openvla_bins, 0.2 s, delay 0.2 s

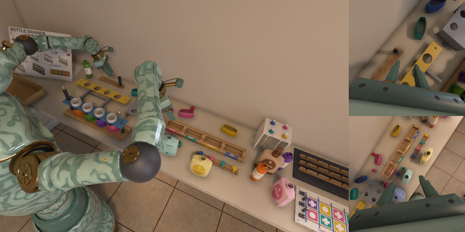R -20 -19 782, 31 53 79, 33 72 -61, 63. L -402 -270 1230, 31 62 72, 2 75 -66, 36. Base. Camera 902, 8 -67 -74

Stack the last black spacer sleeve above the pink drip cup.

128 128 128 128 128 128 146 137 125 139 129 120 112 83 128 128 128
